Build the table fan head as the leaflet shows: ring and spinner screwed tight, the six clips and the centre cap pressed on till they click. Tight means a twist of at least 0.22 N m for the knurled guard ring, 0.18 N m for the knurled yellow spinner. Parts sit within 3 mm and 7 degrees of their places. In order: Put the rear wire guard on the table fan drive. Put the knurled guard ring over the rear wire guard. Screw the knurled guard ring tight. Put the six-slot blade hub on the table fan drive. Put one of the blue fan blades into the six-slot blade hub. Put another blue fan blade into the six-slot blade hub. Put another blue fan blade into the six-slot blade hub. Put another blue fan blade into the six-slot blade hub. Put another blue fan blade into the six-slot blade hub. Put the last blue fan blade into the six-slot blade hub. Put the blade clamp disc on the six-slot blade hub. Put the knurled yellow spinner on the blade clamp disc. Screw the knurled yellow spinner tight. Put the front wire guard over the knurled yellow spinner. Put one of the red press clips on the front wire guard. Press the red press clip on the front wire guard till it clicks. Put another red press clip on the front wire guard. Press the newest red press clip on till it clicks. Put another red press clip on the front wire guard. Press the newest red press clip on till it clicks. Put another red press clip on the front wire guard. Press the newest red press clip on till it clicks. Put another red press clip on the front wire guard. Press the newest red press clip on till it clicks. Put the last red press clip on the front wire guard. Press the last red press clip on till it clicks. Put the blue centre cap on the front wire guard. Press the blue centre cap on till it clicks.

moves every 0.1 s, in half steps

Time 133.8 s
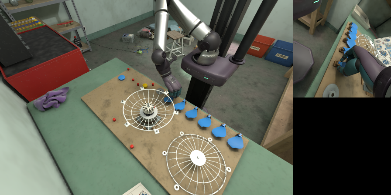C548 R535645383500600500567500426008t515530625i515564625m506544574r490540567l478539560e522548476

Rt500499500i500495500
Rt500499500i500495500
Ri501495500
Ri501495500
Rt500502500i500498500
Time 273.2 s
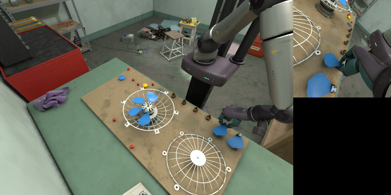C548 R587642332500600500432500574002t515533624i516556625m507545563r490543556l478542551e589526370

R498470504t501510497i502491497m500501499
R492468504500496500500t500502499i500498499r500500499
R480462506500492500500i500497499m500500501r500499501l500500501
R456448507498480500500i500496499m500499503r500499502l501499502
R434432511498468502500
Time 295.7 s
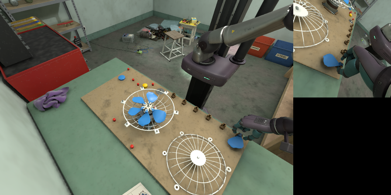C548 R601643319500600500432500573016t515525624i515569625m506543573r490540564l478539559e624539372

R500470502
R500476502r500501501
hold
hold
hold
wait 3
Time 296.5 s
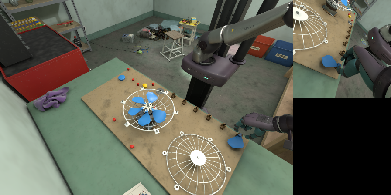C548 R601639319500600500432500573016t515525624i515569625m506543574r490541566l478539559e624537373

R500512504500502500500
R500524504500504500500
R500534504
R498532504
hold
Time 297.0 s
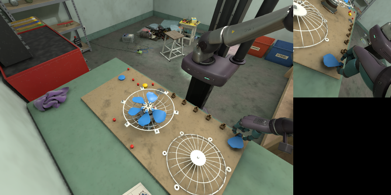C548 R601644319500600500433500575016t515525624i515569625m506543574r490541566l478539559e624540371

R498510504
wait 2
R500498502
hold
Rt500504500i500495500
hold
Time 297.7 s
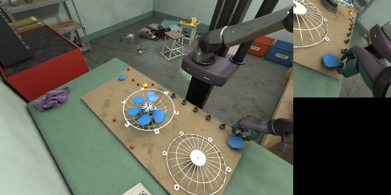C548 R601645319500600500433500575013t515527624i515566625m506543574r490541566l478539559e624540371

Rt500504500i500495500
Rt500504500i500495500
Ri500495500
Rt500499500i501495500
Rt500498500i501495500
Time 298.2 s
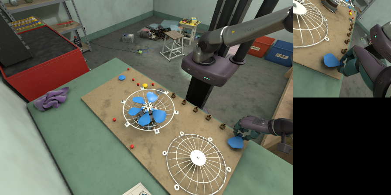C548 R601645319500600500433500575007t515530624i516560626m506543574r490541566l478539559e624540371

Rt500502500i500498500
Rt501512497i501490496m500500499r500500499l501500499
Rt501518495i502485494m500500497r500500497l501501497
Rt501516495
Rt501518494i503485493m500500497r500500497l501500497
Rt502521493i504482492m500500497r500500497l500500498
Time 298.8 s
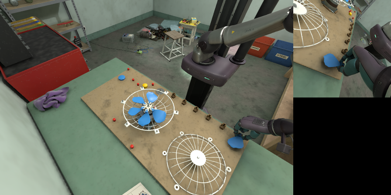C548 R601645319500600500433500575003t515532624i516556625m507543571r490541563l479540556e624540371

Rt502524491i504479490m500500497l500500498
Rt502526489i502476488m500500497r500500497l500500498
Rt502529487i500473485m500500497l500501498
Rt503530486i504472484m500500497r500501497l500501498
R502496504i505472485m500500497l500501498
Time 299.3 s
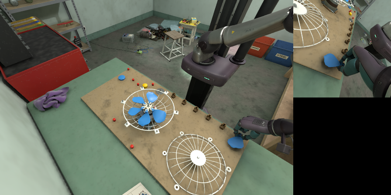C548 R601645319500600500433500575001t515533624i517556624m507544566r490540559l479540553e624540371

R504492504502500502500l500501498
R504490502510500510500m500501498r499501499
R504488500518500516500
R504490500518500516500
R502490502508500508500m500501499r500501499
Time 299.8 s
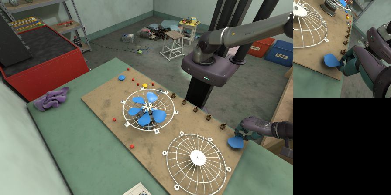C548 R601644319493600507434490574002t515534624i517556625m507545563r490542557l478541551e626545368

R500494508484500486500
R496496514467500467500
R498496514467500465500
R500496510482500482500
R504496502512500510500
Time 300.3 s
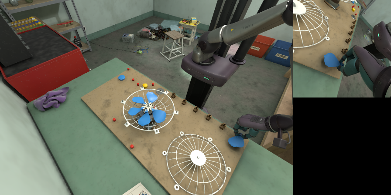C548 R601644319507599493434510574003t516533624i517555624m507545562r490543556l478541551e622535374

R508496496531500533500
R508496496531500533500
R506498498518500516500
R500498506488500488500
R496498512467500467500
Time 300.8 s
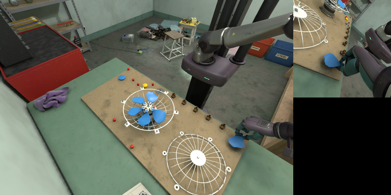C548 R601644319494600506434491574002t515533623i517556625m507545562r490543556l478541551e626544369

R498498514467500467500
hold
R504498504502500502500
R506498500516500514500
R506498500516500516500
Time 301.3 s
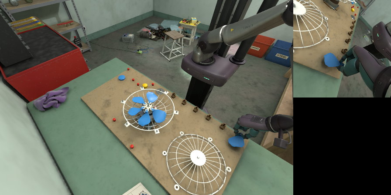C548 R601644319504600496434506575002t516533624i517555625m507545562r490543556l478541551e623537373

hold
hold
R502498504
hold
hold
Rt505531486i505473485
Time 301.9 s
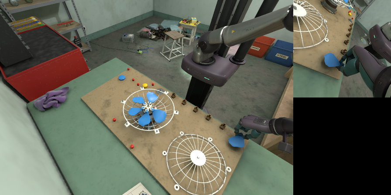C548 R601644319500600500434500575002t515533624i517555625m507545562r490543556l478541551e624539371

hold
hold
R502488504t504525490i504479490
R502480504t503521492i503483492
R502470504t503518494i503485494
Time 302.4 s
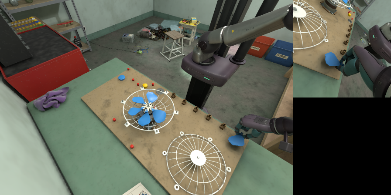C548 R601642319500600500434500575003t516533624i517556625m507545562r490543556l478541551e624539372

R500468504500498500500t502515495i502487495
R488464506500492500500t502511497i501491497
R472460512500484500500t501505499i500496499r500501499
R446448519500468500500t501504499i500498499m500499501r500501500
R428436525498452502500t500504499i500497499m500499502r500500501l500500501
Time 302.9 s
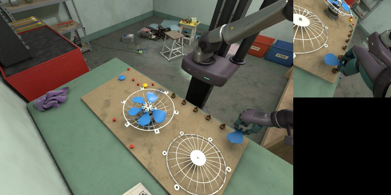C548 R596634321500600500426500567004t516533624i516558625m507545563r490543556l478541551e622533376

R416428529498438502500t500504499r500499502
R413428531498432502500i500495499m500500502l501499502
R418434529498428502500t501505499i501494498
R422442529498426502500t501506498i501493497m499500500l501500500
R424452529496426502500t501508498i501492497m500500499r500501499l500501499
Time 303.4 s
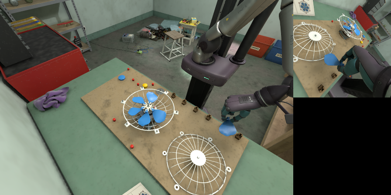C548 R579620326500600498403501523004t516532624i516557625m506544565r490542558l479541552e613517392

R425462531496426502500t500509497m500500498r500501498
R425470531496428502500t501510497i502492497l500501499
R425476531496428500500
R425484533498428500500i501491497
R425490535498428500500
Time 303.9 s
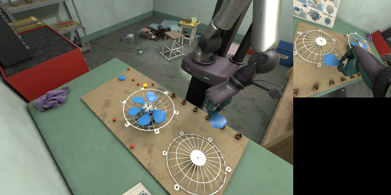C548 R563615332502600497404501472003t516533624i516557625m507544563r490543556l478542551e598506410

R425494535496428500500
R425496535496430500500
R433498531496438498500
R444498527498448498500
R452498523498456498500
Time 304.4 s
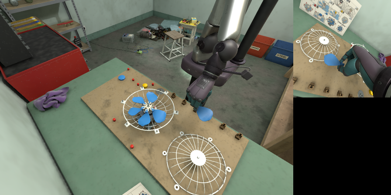C548 R550614337505600496424501435003t516533624i516557625m507544563r490543556l478542551e587503422

R458498521498460500500
R462498517498466500500t500508498i501492498
R466498515498472500500t500506498i501493498
R468498513498476500500t500503499i500497499
R470498514498476500500m500500502r500499501l500499501
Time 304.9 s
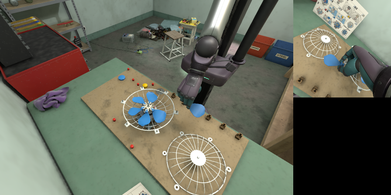C548 R543614341507600497442501419004t515532624i516558625m507544563r490543556l478542551e583503424

R472498514500476500500m500500503r500499502l500499502
R470500516500474500500
R464498517500468500500e474502498
R458498519498462500500e466502493
R452496521498458500500
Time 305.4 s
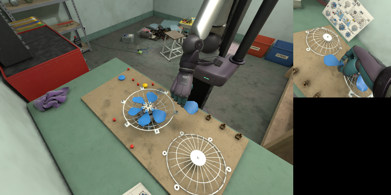C548 R536615344507600499462502408004t515532624i516558625m507544566r490542558l478541553e579503423

R438496525496450498500
R428498529498442498500i501495499m500500501r500500501l501499501
R412502529498436498500i501496499
R402504528500438498500i501495499
R400506518500446498500t501505499i501494498
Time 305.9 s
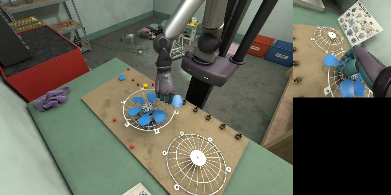C548 R521615348509600500498501400004t515532624i516558625m507544567r490542559l479540554e566505416

R406508508500454498500t501506499i501493498m500500499r500500499l500501499
R424510499500468498500t501508498i501493497m500500498r499500498l500501498
R444508497500480498500t501509497i501492497m500500497
R468504497t501510497i501491497r500501498l500501498
Rt501507498i501493498m500501498
